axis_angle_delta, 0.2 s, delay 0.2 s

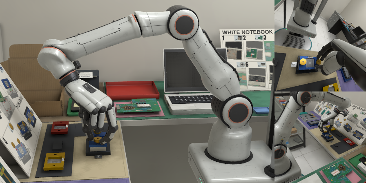R 527 90 61, 0 0 -100, -88 48 0, 29, tips 21 41 177, 34 91 178, 9 91 177, -14 59 84, -31 57 76. Base. Camera 549 1448 648, -10 -95 -31, -99 11 1

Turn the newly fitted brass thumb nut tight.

position: 0.0 0.1 0.1; rotation: 0.00 -0.01 1.00 39.7; gripper: 3.0; thumb: 0.0 0.0 0.0; index: 0.0 0.1 0.0; middle: 0.0 0.1 0.0; ring: 0.0 -0.2 0.8; little: 0.0 -0.1 0.6
base: 0.0 0.0 0.0
